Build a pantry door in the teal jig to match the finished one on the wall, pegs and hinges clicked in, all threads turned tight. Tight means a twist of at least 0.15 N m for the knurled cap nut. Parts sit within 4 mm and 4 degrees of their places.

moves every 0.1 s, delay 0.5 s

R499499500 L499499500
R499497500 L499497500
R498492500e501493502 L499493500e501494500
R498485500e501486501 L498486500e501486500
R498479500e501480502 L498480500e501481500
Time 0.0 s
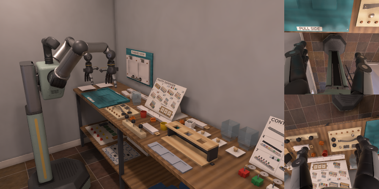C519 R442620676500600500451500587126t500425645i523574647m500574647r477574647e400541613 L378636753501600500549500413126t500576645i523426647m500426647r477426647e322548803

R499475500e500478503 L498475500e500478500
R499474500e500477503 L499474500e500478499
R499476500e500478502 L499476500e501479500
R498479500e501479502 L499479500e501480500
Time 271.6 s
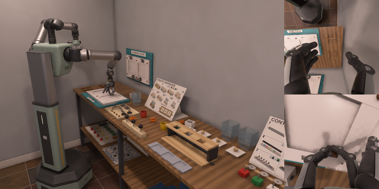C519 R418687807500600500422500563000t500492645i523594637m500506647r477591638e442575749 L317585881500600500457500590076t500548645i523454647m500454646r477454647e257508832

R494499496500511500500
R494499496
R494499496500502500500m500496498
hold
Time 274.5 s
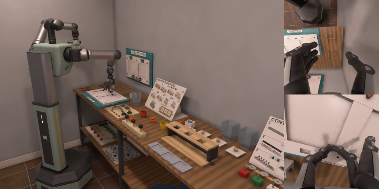C519 R419681813500600499416500554000t500491644i523592638m500506646r477590638e441573753 L317585881500600500457500590076t500548645i523454647m500454646r477454647e257508832

R502506504500493500500e496505508
R501507501
R499507499
R499504497
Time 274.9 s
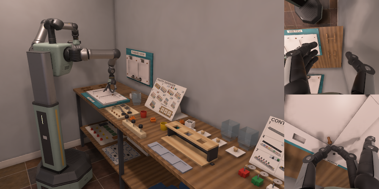C519 R422683819500600500404501527000t500491644i523592638m500505646r477590638e438572759 L317585881500600500457500590076t500548645i523454647m500454646r477454647e257508832

R498501494
R498500493t500511495i500504497m500483491r500501499
R498500493t500527483m500462470r500501500
R498500493t500539469i500501499m500450445r500497502
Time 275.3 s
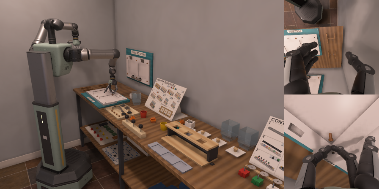C519 R423686821500600499402500519000t500491644i523592638m500505646r477590638e437573761 L317585881500600500457500590076t500548645i523454647m500454646r477454647e257508832

R498499493t500539468i500498502m500450443r500493504
R498499493t500537470i500496503r500493504
R498499493t500533476i500496503m500452453r500493504
R498500493t500529481i500496503m500455462r500493504
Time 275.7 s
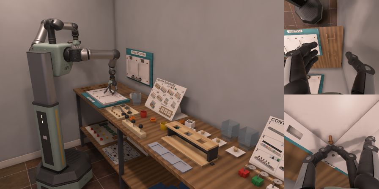C519 R423687819500600499402501519000t500491644i523593637m500504646r477590638e438574760 L317585881500600500457500590076t500548645i523454647m500454646r477454647e257508832

R498500493500501500500t500524486i500495503m500461471r500493503
R498500494500505500500t500520490m500467478r500493503
R498499494500509500500t500518491i500499500m500469480
R497499494500511500500t500523487i500499501m500463473r500498501
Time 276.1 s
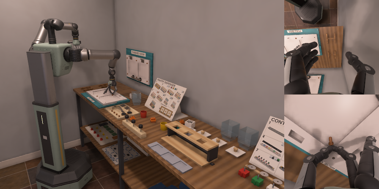C519 R422687817500600499402501519000t500495642i523592638m500504645r477586641e439574758 L317585881500600500457500590076t500548645i523454647m500454646r477454647e257508832

R497499494500512500500t500527483i500498501m500458467
R496499494500512500500t500530479m500454460r500501500
R497499494500512499500t500533475i500502499m500451453
R497499494500512499500t500536471m500449445
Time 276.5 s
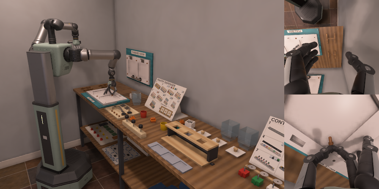C519 R422687814500600499402500522000t500494643i523586642m500505646r477578645e440574755 L317585881500600500457500590076t500548645i523454647m500454646r477454647e257508832

R496499494500512500500t500536469m500448442
R495500494500512500500t500531475i500501499m500452452r500495502
R496500495500512500500t500526480i500497502m500456461r500493503
R496499495500511500500t500520486i500495503m500462470r500493503e500499500
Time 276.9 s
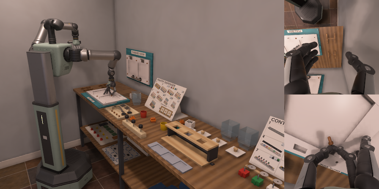C519 R421687812500600499408500539000t500495643i523583644m500505646r477577646e441575753 L317585881500600500457500590076t500548645i523454647m500454646r477454647e257508832

R495499495500511500500t500515490m500469478r500493503
R495500495500512500500t500509493i500498501m500478485r500493503
R495500495500512500500t500504496m500487492r500493502
R495500495499512499500t500498499m500497498r500494502
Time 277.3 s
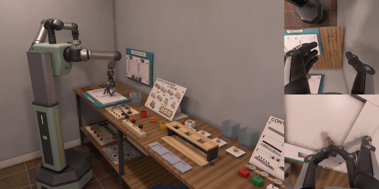C519 R420687809501600499416501555000t500496642i523586642m500505646r477578645e441576751 L317585881500600500457500590076t500548645i523454647m500454646r477454647e257508832

R495500495499512499500t500496501i500505497m500501501r500501499
R495500496499512500500i500509495m500501501r500509496
R495500496499511500500i500510494r500513494
R494500496t500508496i500509494m500486492r500514493
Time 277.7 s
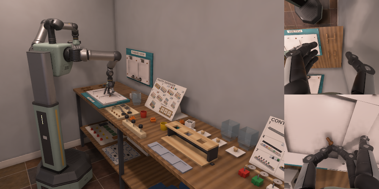C519 R418687807500600500429500570000t500493642i523580645m500504645r477573647e442576749 L317585881500600500457500590076t500548645i523454647m500454646r477454647e257508832

R495499496t500525484i500507495m500464471
R498497499t500536471i500503498m500454447r500503498
R501495501t500489503i500512490m500508504r500517488
R501491501t500490503i500512490m500507504
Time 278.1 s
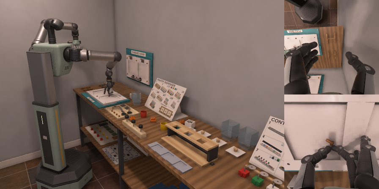C519 R416687806500600500442500582000t500490642i523585642m500506646r477576646e442578748 L317585881500600500457500590076t500548645i523454647m500454646r477454647e257508832

R501487500t500489503m500507504
R500484500t500493502m500504502
R499484499m500500501
R499489500t500497501m500498500
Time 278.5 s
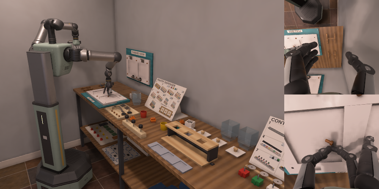C519 R415687805500600499445501583000t500493640i523591639m500503644r477587640e442577748 L317585881500600500457500590076t500548645i523454647m500454646r477454647e257508832

Rt500495501m500499499
Rt500514493i500501499m500472482r500498502
Rt500531481i500499501m500454459r500495504
Rt500539472i500496504m500452445r500492506
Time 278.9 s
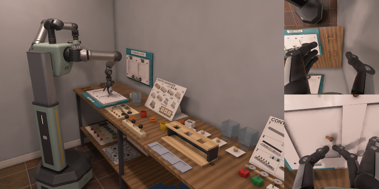C519 R415683805500600499445501583008t500484643i523599633m500509648r477602630e443576747 L317585881500600500457500590076t500548645i523454647m500454646r477454647e257508832

Rt500534476i500493505m500460456r500493506
Rt500528482i500492506m500465466r500494505
Rt500522486i500493505m500471474r500493505
Rt500517490i500493504m500477481
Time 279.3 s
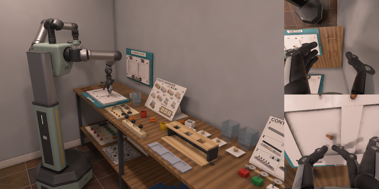C519 R415680806500600499445501583000t500485642i523599633m500498642r477602630e443574747 L317585881500600500457500590076t500548645i523454647m500454646r477454647e257508832

Rt500511494i500493504m500484488r500493504
Rt500505497i500493504m500492494r500493504
Rt500498500i500493504m500501500r500493504
Rt500492502i500493504m500509505r500493504
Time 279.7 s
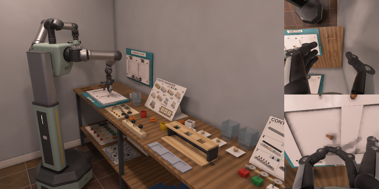C519 R415680806500600499445501583000t500486641i523593637m500497640r477595636e443574747 L317585881500600500457500590076t500548645i523454647m500454646r477454647e257508832

Rt500492502i500499500m500510505
Rt500497501i500505497m500503502r500501499
Rt500518491i500508495m500475481r500505497
Rt500534479i500505497m500456457r500505497
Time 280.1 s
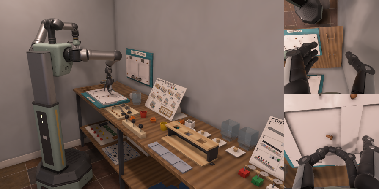C519 R415680806500600499445501583000t500485641i523584642m500498640r477586641e443575747 L317585881500600500457500590076t500548645i523454647m500454646r477454647e257508832

Rt500537475i500500499m500458453r500500499
Rt500530481i500494503m500466466r500495503
Rt500524485i500493504m500471474r500493504
Rt500518490i500493503m500477482r500493503
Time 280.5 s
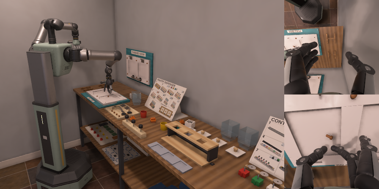C519 R415680806500600499445501583007t500479642i523582644m500504644r477581644e443575747 L317585881500600500457500590076t500548645i523454647m500454646r477454647e257508832

Rt500512493i500493503m500483488r500493503
Rt500506497i500493503m500491495r500493503
Rt500500499i500493503m500499500r500493503
Rt500494502i500493503m500507504r500493503
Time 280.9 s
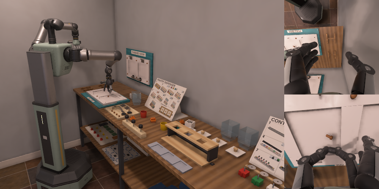C519 R415680806500600499445501583000t500486640i523583642m500496638r477583643e443575747 L317585881500600500457500590076t500548645i523454647m500454646r477454647e257508832

Rt500491503i500497501m500513507r500499500
Ri500508497m500511506r500508496
Rt500509497i500515493m500488493r500515493
Rt500528486i500515493m500462469r500515493
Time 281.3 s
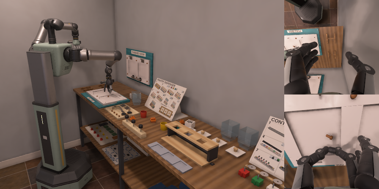C519 R415680806500600499445501583000t500484640i523574647m500497639r477574647e443575747 L317585881500600500457500590076t500548645i523454647m500454646r477454647e257508832

Rt500540473i500507496m500453447r500507496
Rt500532478i500498501m500464461r500498501
Rt500526483i500493503m500470471r500493503
Rt500521488i500493503m500475479r500493503
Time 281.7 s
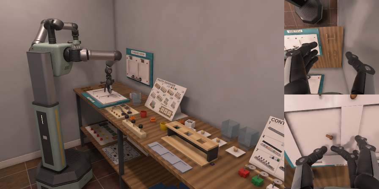C519 R415680806500600499445501583012t500477642i523574647m500507645r477573647e443575747 L317585881500600500457500590076t500548645i523454647m500454646r477454647e257508832

Rt500515492i500493503m500481486r500493503
Rt500509495i500493503m500488492r500493503
Rt500503499i500493503m500496498r500493503
Rt500497501i500493503m500504503r500493503
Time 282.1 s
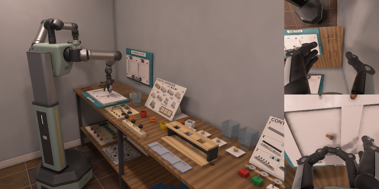C519 R415680806500600499445501583000t500485639i523583643m500496637r477583642e443575747 L317585881500600500457500590076t500548645i523454647m500454646r477454647e257508832

Rt500492503i500493502m500512507r500493502
Rt500492503i500504498m500512507r500504498
Rt500499501i500513494m500503502r500513494
Rt500520491i500518492m500473481r500518493
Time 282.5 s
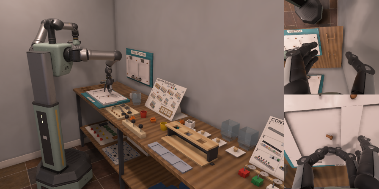C519 R415680806500600499445501583000t500485640i523575646m500496638r477575646e443575747 L317585881500600500457500590076t500548645i523454647m500454646r477454647e257508832

Rt500536479i500512495m500455457r500512495
Rt500537475i500503499m500457453r500503499
Rt500530481i500493503m500465466r500494503
Rt500524485i500493503m500471474r500493503
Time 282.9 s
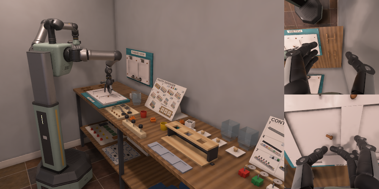C519 R415680806500600499445501583011t500478642i523570648m500507645r477570648e443575747 L317585881500600500457500590076t500548645i523454647m500454646r477454647e257508832

Rt500518490i500493503m500477482r500493503
Rt500513493i500493503m500483488r500493503
Rt500507496i500493503m500491494r500493503
Rt500500499i500493503m500499500r500493503
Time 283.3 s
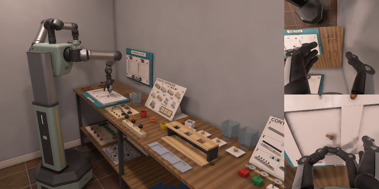C519 R415680806500600499445501583000t500486640i523584642m500496638r477584642e443575747 L317585881500600500457500590076t500548645i523454647m500454646r477454647e257508832

Rt500494502i500493502m500507504r500493503
Rt500491504i500498500m500512507r500498500
Rt500492503i500509497r500508496
Rt500508497i500517493m500489493r500516493
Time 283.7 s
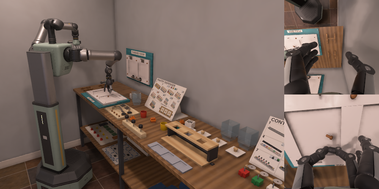C519 R415680806500600499445501583000t500485640i523575646m500497638r477575646e443575747 L317585881500600500457500590076t500548645i523454647m500454646r477454647e257508832

Rt500528485i500516493m500463469r500516493
Rt500540473i500507496m500453448r500508497
Rt500532478i500498501m500464462r500498501
Rt500526483i500493503m500470472r500493504
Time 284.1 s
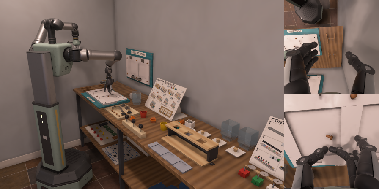C519 R415680806500600499445501583007t500479642i523568648m500504643r477569649e443575747 L317585881500600500457500590076t500548645i523454647m500454646r477454647e257508832

Rt500521488i500493503m500475479
Rt500515492i500493503m500481486r500493503
Rt500509495i500493503m500488492r500493503
Rt500503498i500493503m500496498r500493503
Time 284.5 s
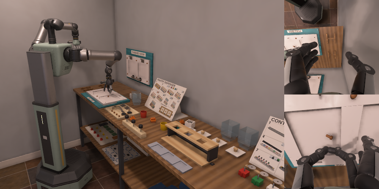C519 R415680806500600499445501583000t500485640i523584642m500495637r477584642e443575747 L317585881500600500457500590076t500548645i523454647m500454646r477454647e257508832

Rt500498501i500493503m500504503r500493503
Rt500492503i500493502m500512507r500496501
Rt500492503i500504499m500513507r500504498
Rt500499501i500513495m500503502r500512494
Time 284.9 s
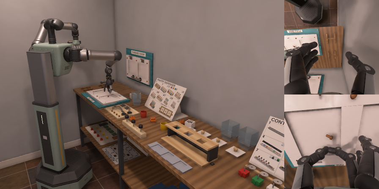C519 R415680806500600499445501583000t500485640i523577645m500496637r477578646e443575747 L317585881500600500457500590076t500548645i523454647m500454646r477454647e257508832

Rt500520492i500517493m500474482r500516492
Rt500536479m500455458r500511494
R499497499501497500500t500538475i500503498m500457454r500503498
R498493498501493500500t500531479i500495502m500465464r500494503
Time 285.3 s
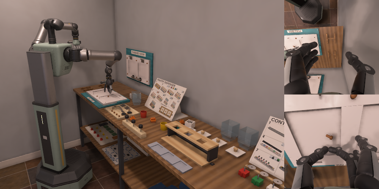C519 R415680806500600499445501583004t500480641i523568649m500502642r477569649e443575747 L317585881500600500457500590076t500548645i523454647m500454646r477454647e257508832

R497490497500488500500t500525484i500493503m500470473e500491502
R496488497500485500500t500520488i500493503m500476480r500493503
R496487497500483500500t500514492i500493503m500482487r500493503
R496487497500483500500t500508496i500493503m500490494r500493503
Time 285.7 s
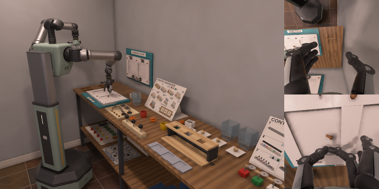C519 R415680806500600499445501583000t500485640i523583643m500496638r477583642e443575747 L317585881500600500457500590076t500548645i523454647m500454646r477454647e257508832

R496488498500485500500t500502499i500493503m500498499r500493503
R497490498500487500500t500496501i500493503m500506504r500493503
R498493498500492500500t500491503i500496501m500513507r500496501
R498497499500497500500i500507497r500507497
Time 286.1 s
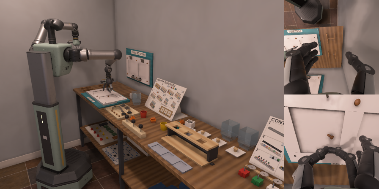C519 R414677805500600500432500573000t500486640i523578645m500496638r477578645e443571746 L317585881500600500457500590076t500548645i523454647m500454646r477454647e257508832

Rt500504499i500515493m500494497r500516493
Rt500525488i500517493m500466474r500517493
Rt500539474i500510496m500452450r500510496
Rt500532480i500503499m500462461r500503499
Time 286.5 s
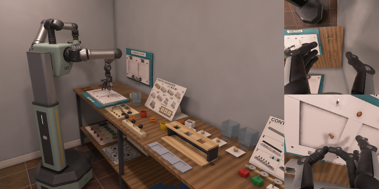C519 R413672804500600500417500556000t500483641i523570648m500498639r477570648e444569745 L317585881500600500457500590076t500548645i523454647m500454646r477454647e257508832

Rt500520489i500502498m500474477r500503498
Rt500493507i500509494m500511508r500509494
Rt500456511i500513491m500553516r500513491
Rt500438503i500516489m500580509r500515490
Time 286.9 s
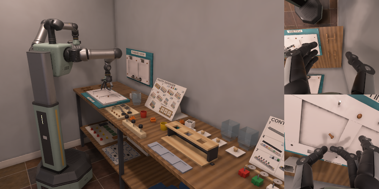C519 R413671804500600500416500554000t500485640i523583643m500496638r477583643e444569745 L317585881500600500457500590076t500548645i523454647m500454646r477454647e257508832

Rt500444497i500512491m500564504r500511492
Rt500466493m500537494
Rt500484494m500516494r500503497
Ri500501499m500509496
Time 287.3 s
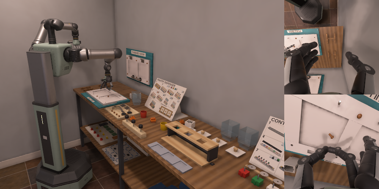C519 R413671804500600500416500554011t500477646i523591638m500506646r477591638e444569745 L317585881500600500457500590076t500548645i523454647m500454646r477454647e257508832

R499499499500498500500t500500499m500502497
R499499499501490500500t500505500m500495499
R499499499501480500500t500509500m500491499
R499500499500472500500t500511500m500491499
